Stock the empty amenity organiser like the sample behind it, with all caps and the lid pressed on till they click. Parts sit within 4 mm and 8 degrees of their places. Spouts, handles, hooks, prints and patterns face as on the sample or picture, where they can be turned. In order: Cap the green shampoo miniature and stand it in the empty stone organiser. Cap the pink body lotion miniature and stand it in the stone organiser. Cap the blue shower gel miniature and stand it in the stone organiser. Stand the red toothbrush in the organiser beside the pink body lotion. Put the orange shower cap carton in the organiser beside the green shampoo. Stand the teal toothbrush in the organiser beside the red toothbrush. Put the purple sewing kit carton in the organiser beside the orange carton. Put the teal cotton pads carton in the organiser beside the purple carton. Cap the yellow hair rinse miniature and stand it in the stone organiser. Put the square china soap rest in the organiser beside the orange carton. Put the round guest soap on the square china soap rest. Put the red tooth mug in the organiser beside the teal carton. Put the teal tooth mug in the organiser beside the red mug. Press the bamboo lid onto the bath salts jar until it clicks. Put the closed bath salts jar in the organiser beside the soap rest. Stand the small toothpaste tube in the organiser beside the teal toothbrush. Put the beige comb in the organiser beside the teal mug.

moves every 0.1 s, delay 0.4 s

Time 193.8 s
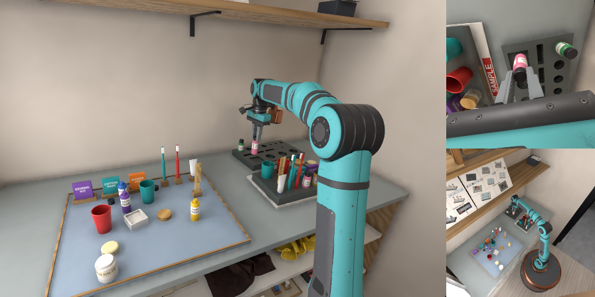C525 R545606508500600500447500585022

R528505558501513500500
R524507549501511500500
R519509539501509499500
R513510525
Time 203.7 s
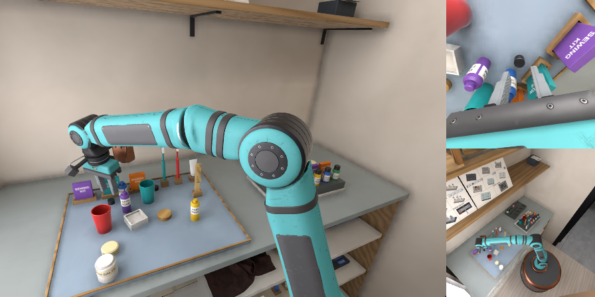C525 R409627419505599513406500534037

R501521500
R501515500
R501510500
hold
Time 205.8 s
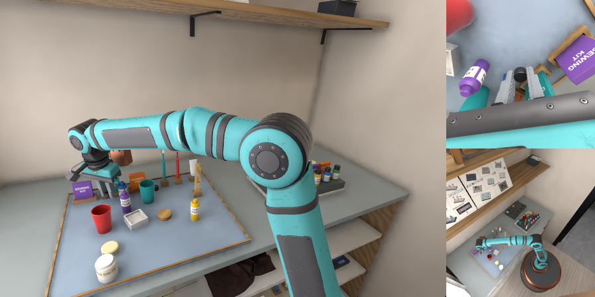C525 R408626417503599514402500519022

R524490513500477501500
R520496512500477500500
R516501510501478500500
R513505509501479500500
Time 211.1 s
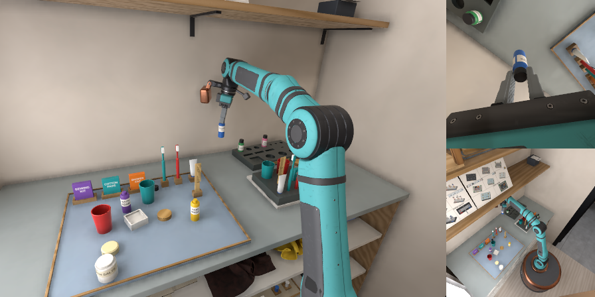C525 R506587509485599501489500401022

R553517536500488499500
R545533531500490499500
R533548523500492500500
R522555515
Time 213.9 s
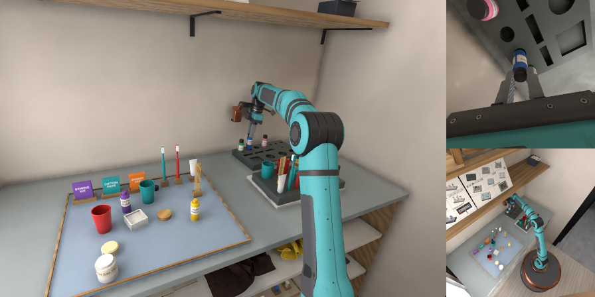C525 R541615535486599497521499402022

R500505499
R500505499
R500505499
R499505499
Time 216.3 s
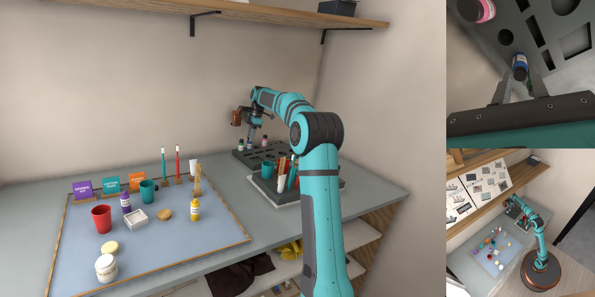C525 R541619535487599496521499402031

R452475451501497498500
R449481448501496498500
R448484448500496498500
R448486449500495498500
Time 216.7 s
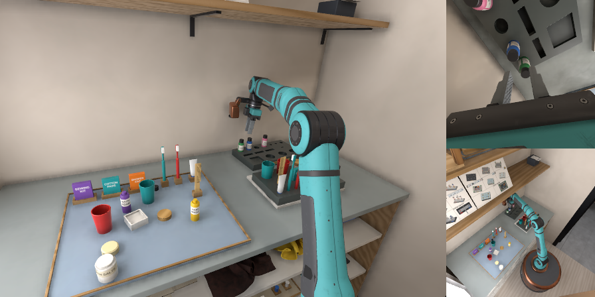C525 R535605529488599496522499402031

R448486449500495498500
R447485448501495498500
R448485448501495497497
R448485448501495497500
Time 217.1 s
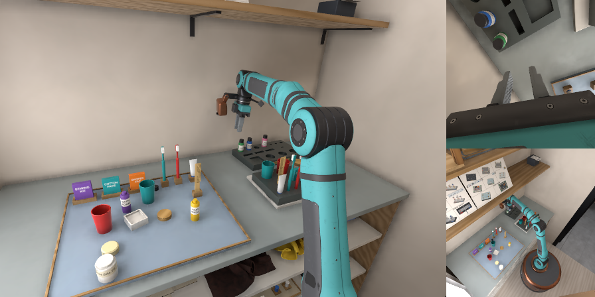C525 R519599512490599497526500403031

R449485448501495497500
R449486448501495498500
R449485447501495498500
R449486448501496498500
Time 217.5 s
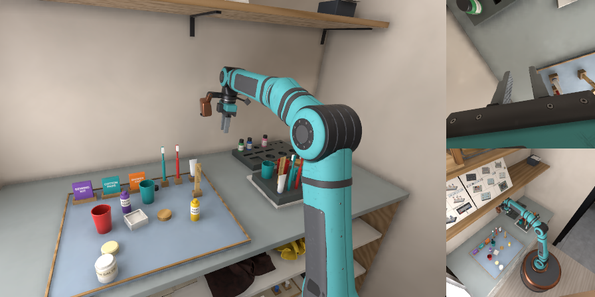C525 R504596498493600497530500405028

R448488448500496498500
R449490450500497498500
R451492453500497499500
R457496459500498499500
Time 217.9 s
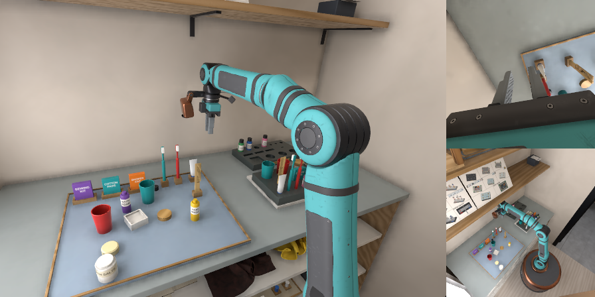C525 R486591479497600499536500407028

R464500465500498500500
R475505475500498500500
R486508485
R495507493
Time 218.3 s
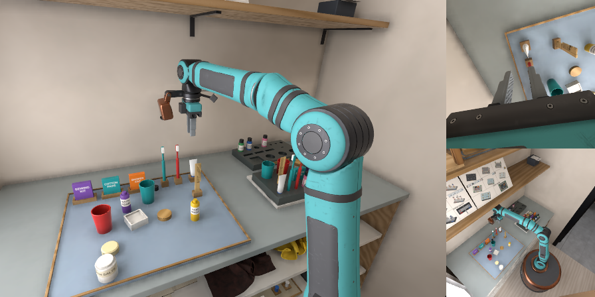C525 R469588462500600500540500408028

hold
hold
hold
hold
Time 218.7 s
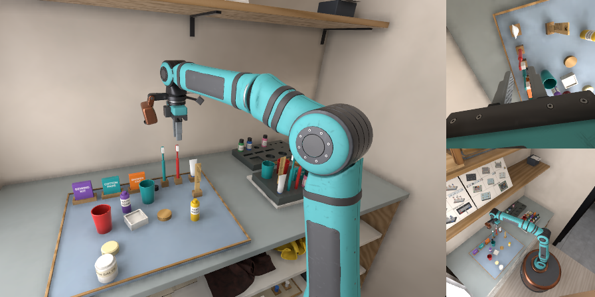C525 R461590454500600500542500409028

hold
hold
R503498500
hold
R503498500
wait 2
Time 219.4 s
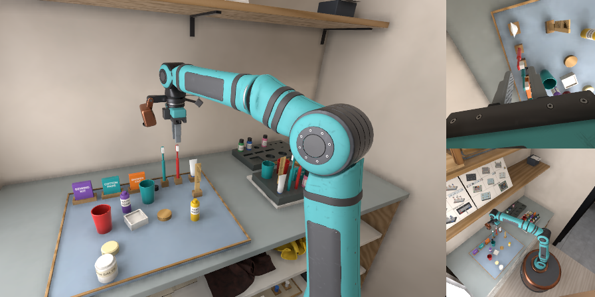C525 R461591454500600500542500409028

R501503499
R501508499
R501516499
R501521499
R501523499
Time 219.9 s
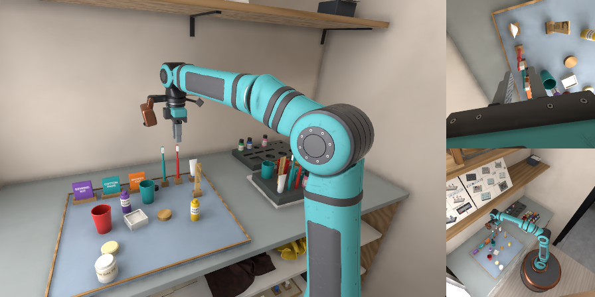C525 R462590454500600500542500409028

R501520499
R501515500
R502510500
R502505500
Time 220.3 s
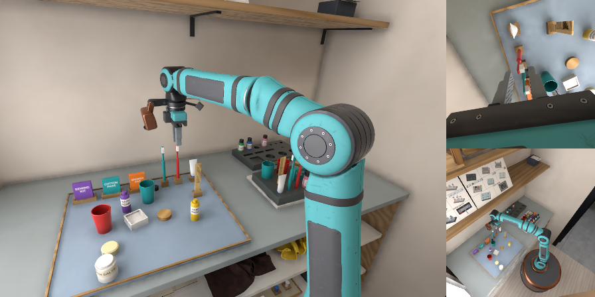C525 R462596454500600499542500409028

hold
R501500499
R501499499501500500482
hold
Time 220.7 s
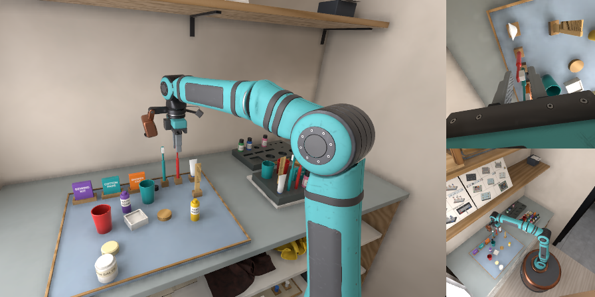C525 R462601454500600500542500409028

hold
hold
R501498500
R501492500
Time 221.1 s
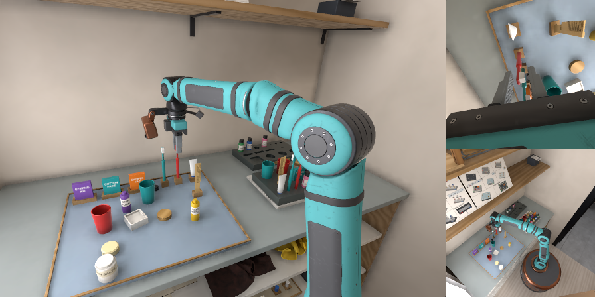C525 R462602454500600500542500409016

R501484499
R501473499
R502466501
R508458509
R515456519
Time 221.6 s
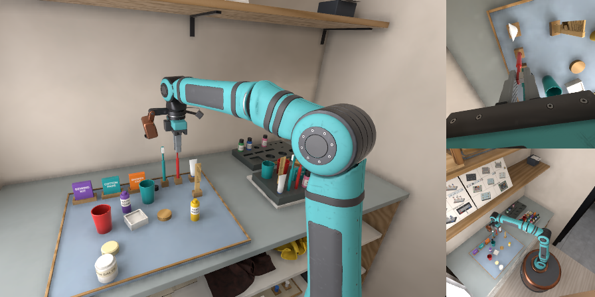C525 R462601454500600500542500409013

R526460533500499500500
R535469545500498500500
R543481554500497500500
R547489557500497500500
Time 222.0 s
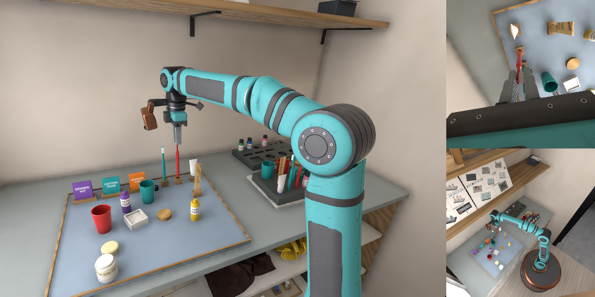C525 R462592455500600500542500409013

R551495556500497500500
R554497553
R557499550500498499500
R560500546
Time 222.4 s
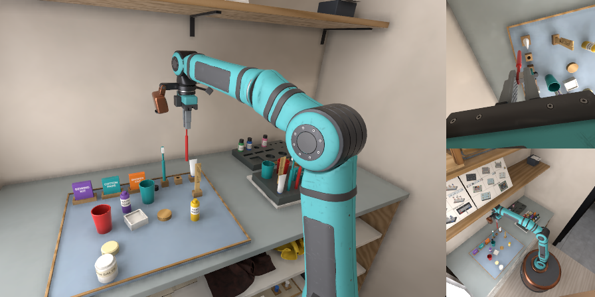C525 R473581470500600500544500410013

R562501542
R565502538501499500500
R566502535501499500500
R568502533
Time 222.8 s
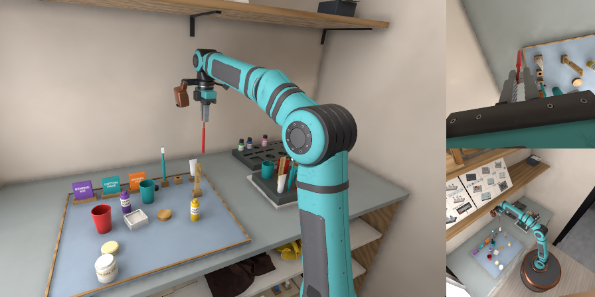C525 R490580488500600500546500411013

R568504532
R568504532500499499500
R568505531
R568504530
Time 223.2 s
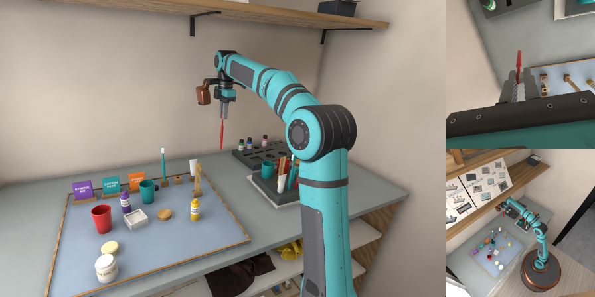C525 R510581501499600500547500412013

R569505529
R569506529
R568506531
R566507534501499500500
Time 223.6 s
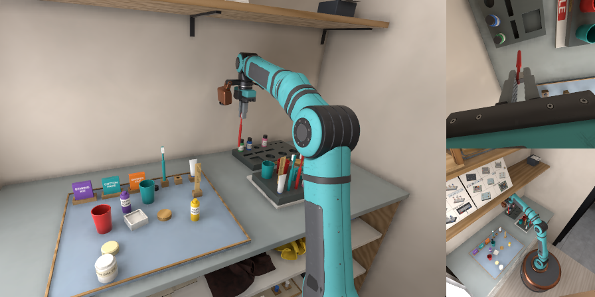C525 R532583512500600500548500412013

R561508540
R555508545
R543508552500499499500
R532509556
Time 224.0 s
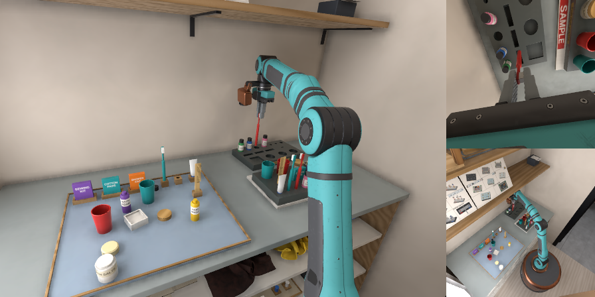C525 R554585523500600500548500412013

R521511552
R514513543
R508513527
R503511513
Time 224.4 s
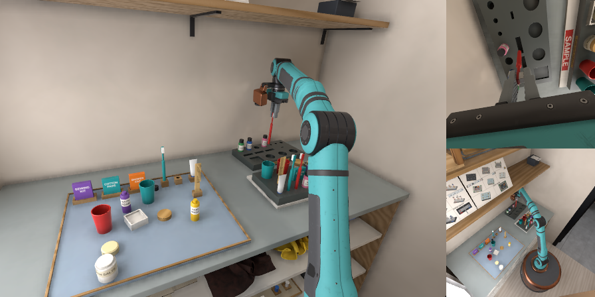C525 R571588539499600500549500413013

R500507504
hold
hold
hold
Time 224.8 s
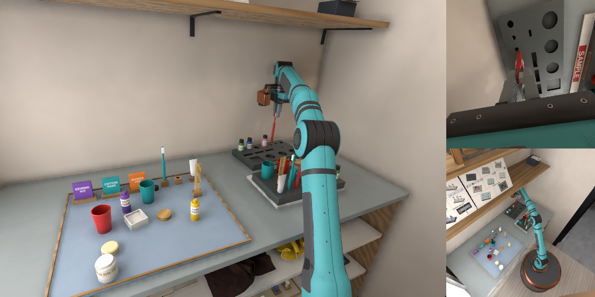C525 R575592553500600500549500413013

hold
hold
hold
R499498498
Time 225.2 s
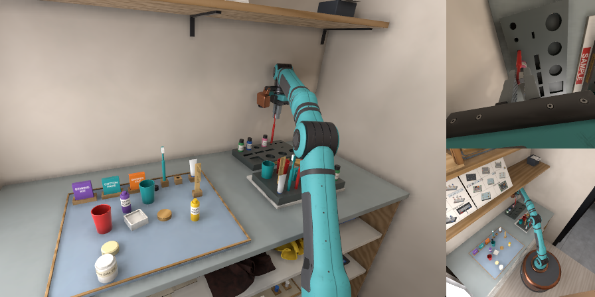C525 R575594553500600500549500413013

R498498498
hold
R498498498
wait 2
R499499498
R499501499
R499504499
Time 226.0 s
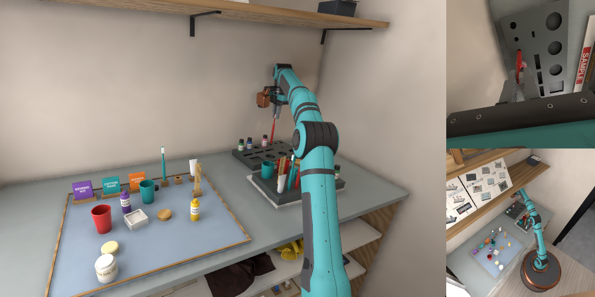C525 R575594553500600500549500413013

R499505499
R499506498
R499506498
R500506498
R500506499
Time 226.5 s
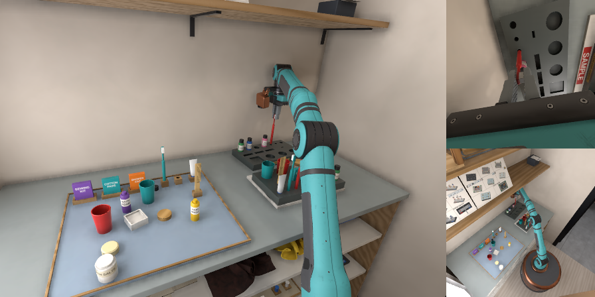C525 R575595553500600500549500413013

R500506499
R500506499
R499506499
R499506499
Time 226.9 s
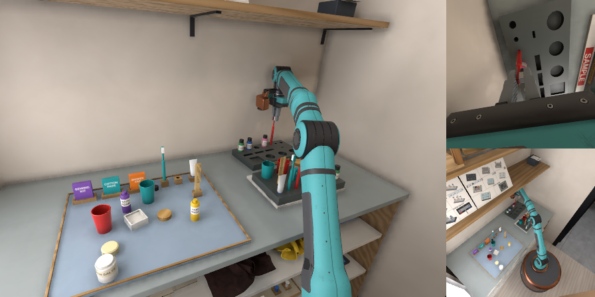C525 R575597553500600500549500413013

R499505498
R500504498
hold
hold
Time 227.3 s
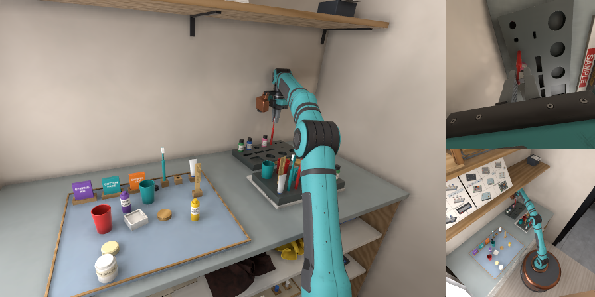C525 R575600553500600500549500413013

hold
R499499499501500499509
hold
R499498499
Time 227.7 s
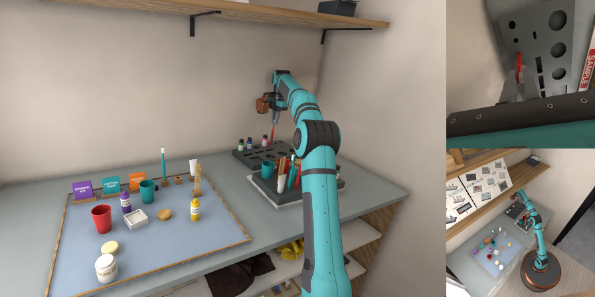C525 R575602553500600500549500413013

R500492498
R500485498
R498474497
R494466495
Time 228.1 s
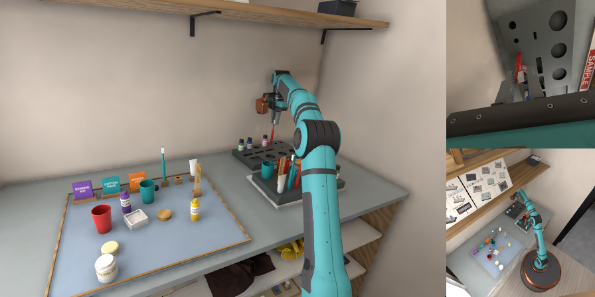C525 R575602553501600500549500413022

R482466488
R468472479
R454483470
R444491464500501499500
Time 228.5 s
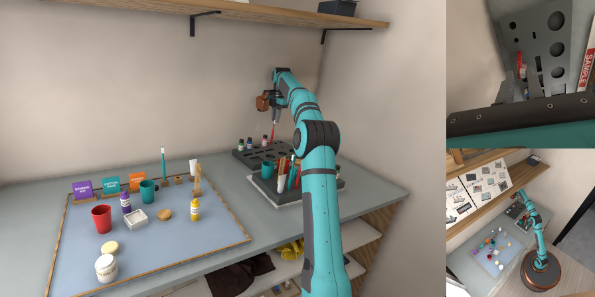C525 R575597553501600501549500413022

R440499462
R439504461501501499500
R439506461501501499500
R439507461
